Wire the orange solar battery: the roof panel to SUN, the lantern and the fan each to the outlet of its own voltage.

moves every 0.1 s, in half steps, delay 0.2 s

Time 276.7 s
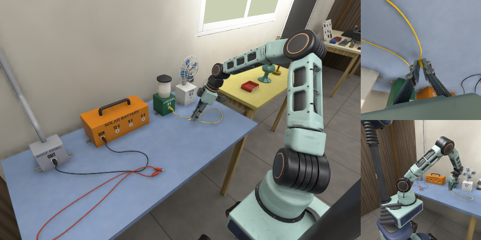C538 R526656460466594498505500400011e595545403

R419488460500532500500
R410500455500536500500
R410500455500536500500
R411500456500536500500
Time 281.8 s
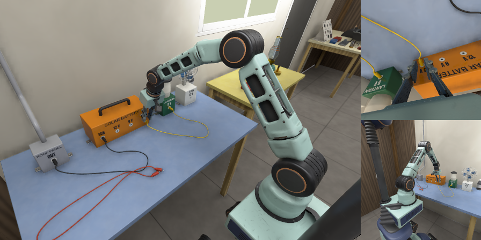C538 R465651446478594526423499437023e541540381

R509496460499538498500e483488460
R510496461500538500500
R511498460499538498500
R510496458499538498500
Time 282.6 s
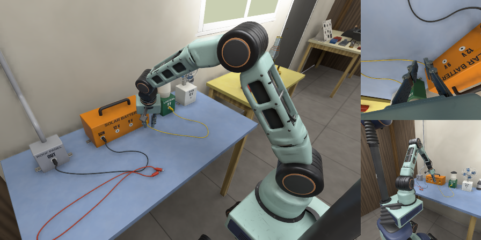C538 R470648429495594534401499487023e534534362

R512506467500538500500
R513508469500538500500
R513508469497536500500
R513508469497536500500
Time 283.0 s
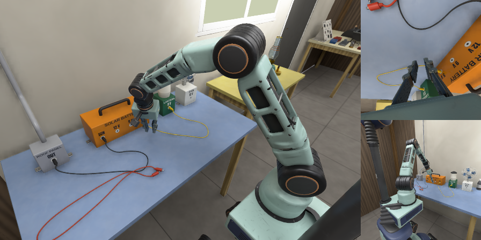C538 R473649421505594534401500516023e531535356

R513508469500538500500
R511508468500538500500
R512508467499538498500
R513508469499536498500
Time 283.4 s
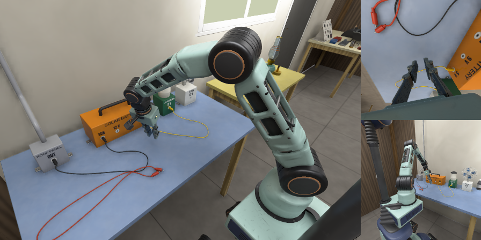C538 R476650414514594531410499543023e528536352

R515508470500536500500
R513508469500538500500
R513508469499538498500
R512506467499538498500
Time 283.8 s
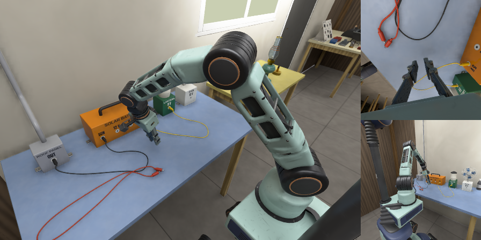C538 R479652407522594526426499567023e525538349

R512506467499538498500
R512508470498536501500
R513508469498536501500
R513508469499538498500
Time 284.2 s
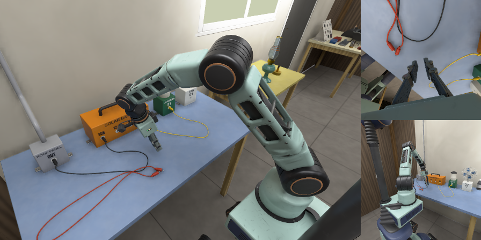C538 R482653400529594518448500586023e523539347

R512508467499538498500
R511508468500538500500
R513506469500538500500
R512508467499536498500
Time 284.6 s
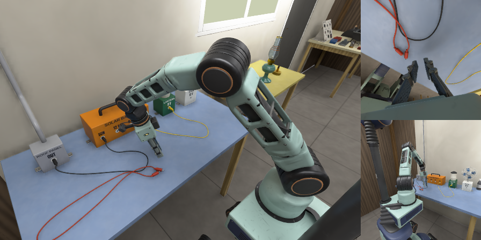C538 R484655393533594509475500597023e522540346

R513508469497536500500
R512506473498532501500
R508504478500528500500
R506504482499520498500
